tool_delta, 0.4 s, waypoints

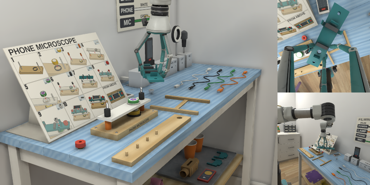R 53 281 1200, -7 100 4, 99 7 11, 57, tips 0 -43 199, 26 15 198, -27 18 198. Base. Camera 412, -1 28 96, 100 3 0

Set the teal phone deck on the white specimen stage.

R468468498503494416485t500523496i498487498m508480496 B500499500
